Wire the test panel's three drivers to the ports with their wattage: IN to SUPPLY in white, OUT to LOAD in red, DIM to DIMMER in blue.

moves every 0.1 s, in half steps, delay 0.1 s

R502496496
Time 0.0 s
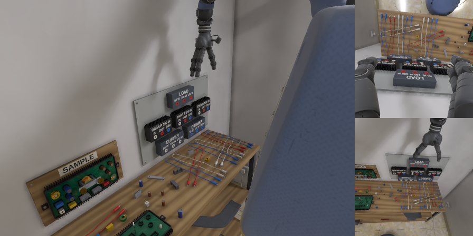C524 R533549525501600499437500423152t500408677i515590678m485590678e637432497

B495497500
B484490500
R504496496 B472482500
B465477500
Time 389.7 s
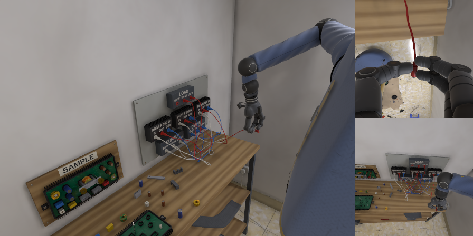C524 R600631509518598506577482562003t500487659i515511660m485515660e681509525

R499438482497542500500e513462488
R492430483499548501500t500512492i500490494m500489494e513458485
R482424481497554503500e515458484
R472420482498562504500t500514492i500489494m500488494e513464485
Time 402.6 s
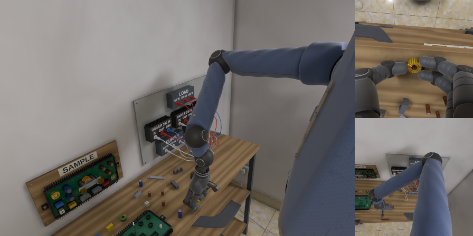C524 R514681432489599509434500425020t500477657i515520660m485520659e552538511

R501476499t500502500i500497499
R504458502t500503500m500497500
R508446509
R526446528500502500500e544452530
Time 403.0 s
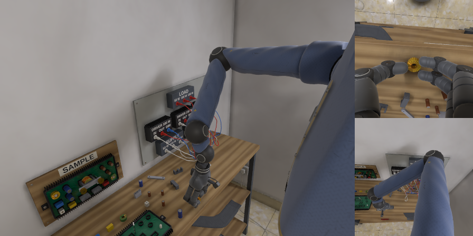C524 R515673433489599509434500425019t500477658i515519659m485519660e554532512

R543454550500504500500t500504498i500497499m500497499
R557468567500508500500i500496499
R564480577499510499500t500505497m500496498
R565490582500508497500e620488553
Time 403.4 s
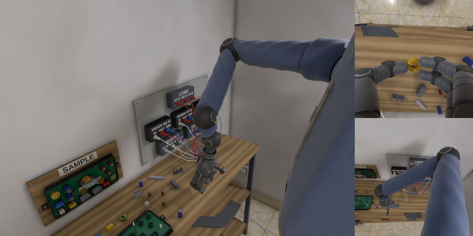C524 R524666445489599509431499427019t500478659i515519660m485519660e567526520

R566496583501508499500e621486546
R563498583e629490542
R562500584501506499500e637496536
R562502587501506499500e639498529
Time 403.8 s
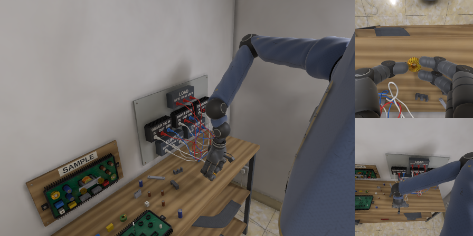C524 R538666463490599510428500431019t500478658i515519660m485519660e593523530

R559504587e638500522
R555506586e635498514
R548510581
R536510571e612530503
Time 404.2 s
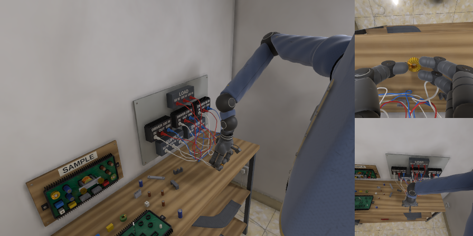C524 R551668482491599510426500432019t500478658i515519660m485519660e622522535

R525512559
R515510543e577546497
R505506528e551538496
R502504514
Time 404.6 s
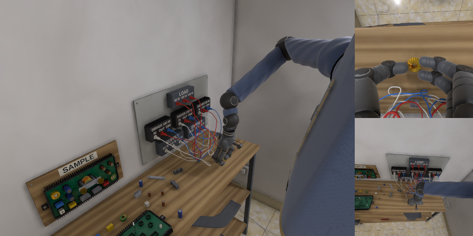C524 R556671495491599510426500432019t500478658i515519660m485519660e643531535

hold
hold
hold
R493498504501502501500
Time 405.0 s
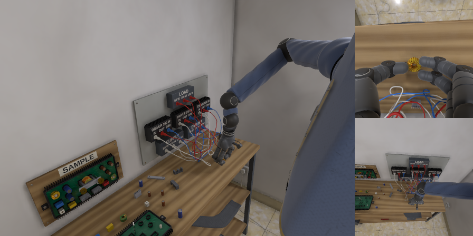C524 R556671496491599510426500432019t500478658i515519660m485519660e644531535

R484500512
R477502519505500506500
R472502523511500509500
R472504526514500512500
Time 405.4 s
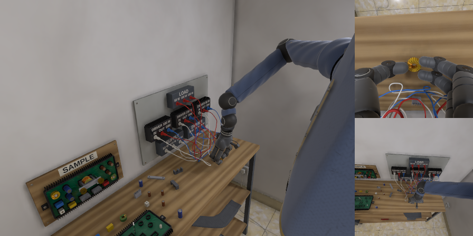C524 R551672500487598514426500433019t500478658i515519660m485519660e643532535

R472508526514500512500
R475514523510500510500e504512499
R478518520505500506500
R482516516
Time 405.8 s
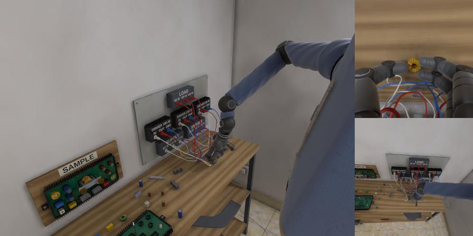C524 R546675506481596521426500433019t500478658i515519660m485519660e642534535

R490514507501500501500
R496508501
R500504497
R500502497
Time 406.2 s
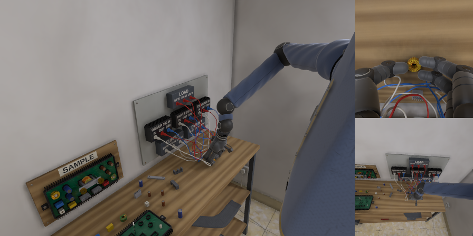C524 R544678508481596521426500433019t500478658i515519660m485519660e640536535

R500502497
R500500497
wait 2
Rt500503499i500498499m500498499
Rt500500501i500499500m500499500
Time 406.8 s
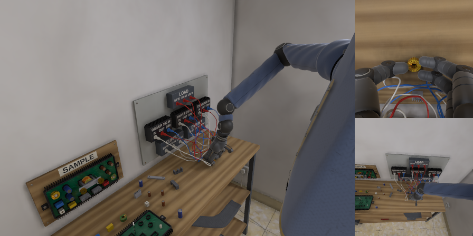C524 R544679508481596521426500433019t500478658i515519660m485519660e640536535

Rt500498500i500502500m500502500
Rt500497500i500503500m500503500
Rt500495499i500507500m500506500
Rt500493500i500509500m500508500
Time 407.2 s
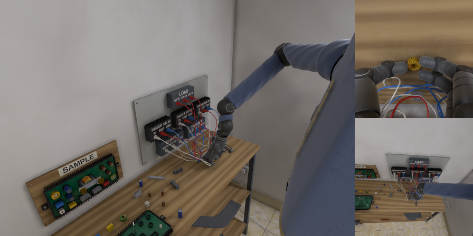C524 R544679508481596521426500433022t500476659i515520660m485520660e640536535

Rm500507500
hold
Rt500499500
hold
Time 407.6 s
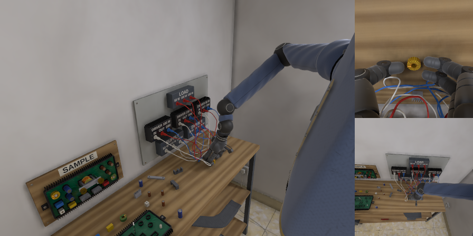C524 R544679508481596521426500433036t500470658i515528660m485528660e640536535

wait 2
R502492496
R506484492
R515472484
R528462474
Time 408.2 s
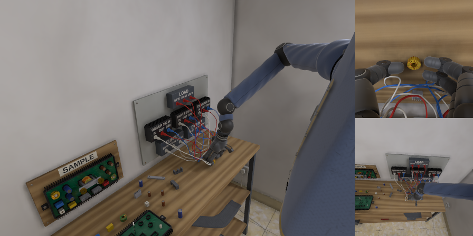C524 R544678507481596521426500433037t500469658i515529660m485529660e641536535

R541454462e540480499
R551446452499498499500e545474496
R559436448496496496500
R560426450493496493500
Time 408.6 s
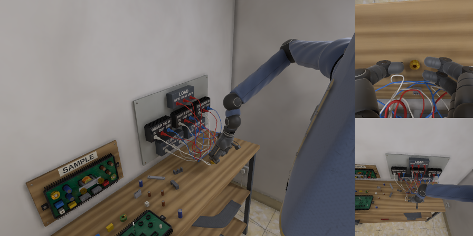C524 R554667499480596521426499432037t500469658i515529660m485529660e652530534

R553414457493496490500
R545404464492494488500e541456492
R534398472492494488500e540450490
R525392480492494491500e537448487
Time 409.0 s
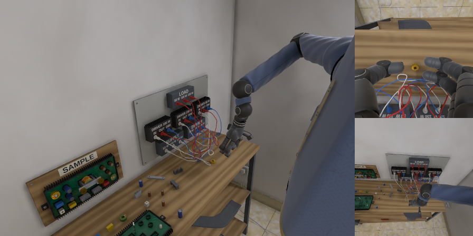C524 R565648490485598515429500429037t500469658i515529660m485529660e661521532

R517388487493494490500
R512384492493496490500
R503384497495496491500
R497386503495496491500e520450489
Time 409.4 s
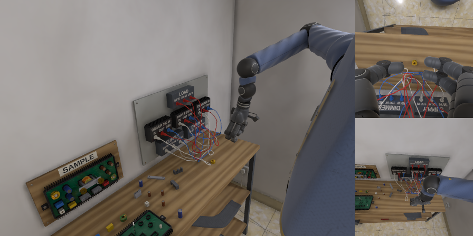C524 R568627488489599510432500427037t500469658i515529660m485529660e666513530

R493384507e517452489
R488384511497498494500e512454489
R487390512496498496500e509452486
R487402512e506446483
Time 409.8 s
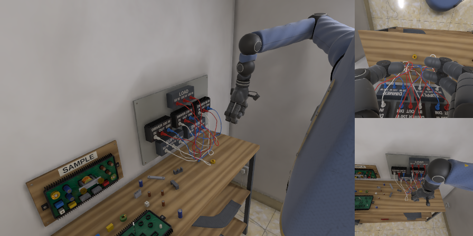C524 R567601490492599506434500425037t500469658i515529660m485529660e670500527

R485410511499500496500e502436485
R484410512e502432482
R481406515e504430477
R484410515499500499500e507436475
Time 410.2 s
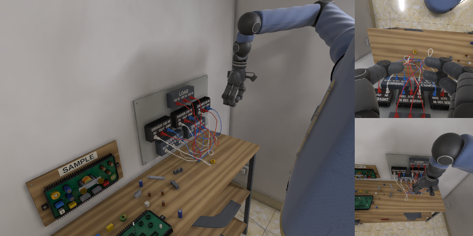C524 R564581494494600505434500425037t500469658i515529660m485529660e669484522

R485420514e505442476
R488434511e504454480
R488446508e501466486
R491466503e502482490
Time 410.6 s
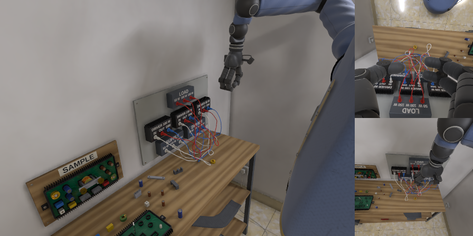C524 R561567497494600504434500424037t500469658i515529660m485529660e670474519

R497484500
hold
R500498497
hold
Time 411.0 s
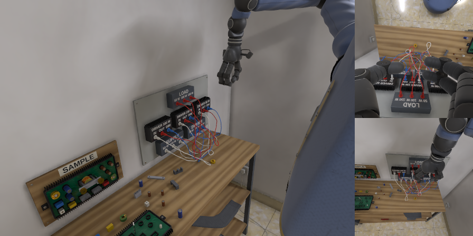C524 R560563498494600504434500424037t500469658i515529660m485529660e669471517

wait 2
R500498494
hold
R499498496
hold
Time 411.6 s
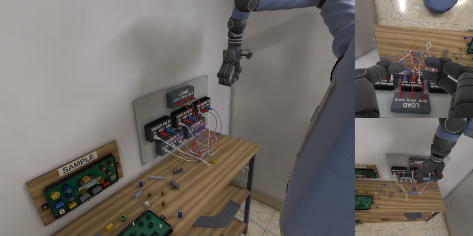C524 R560563498495600504434500424037t500469658i515529660m485529660e669471517

hold
Rt500500501i500501501m500501501
Rt500492509i500509508m500509508
Rt500475518i500528518m500528518
Rt500455518i500543518m500543518
Rt500449509i500546510m500546510
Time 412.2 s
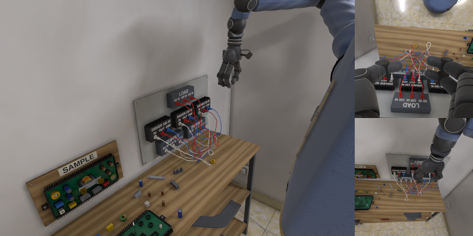C524 R560563498495600504434500424057t500460668i515539669m485539669e669471517

Rt500465501
Rt500481497i500519498m500519498
hold
hold
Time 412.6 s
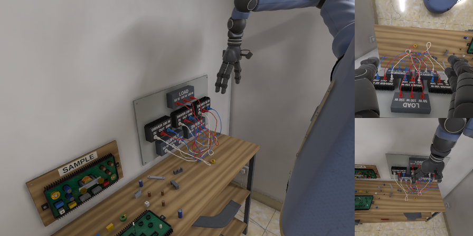C524 R560563498495600504434500424152t500409677i515588679m485588679e669471517

hold
hold
hold
hold
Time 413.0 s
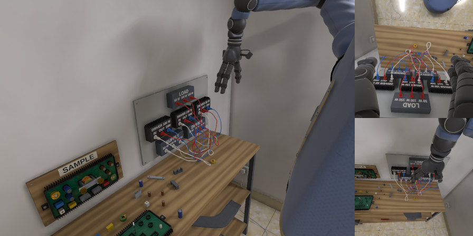C524 R560563498495600504434500424152t500408676i515591678m485591678e669471517

hold
hold
hold
hold
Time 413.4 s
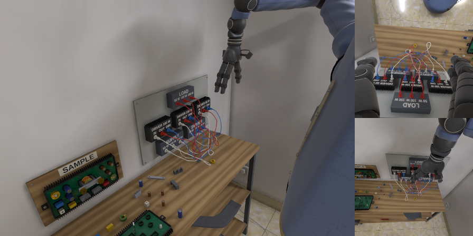C524 R560563498495600504434500424152t500407676i515591678m485591678e669471517

hold
hold
hold
hold
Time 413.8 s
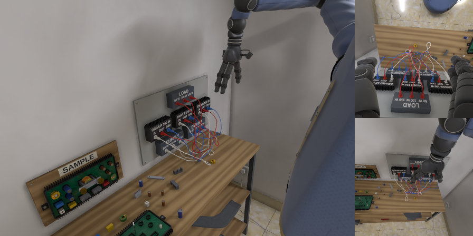C524 R560563498495600504434500424152t500407676i515591678m485591678e669471517

done
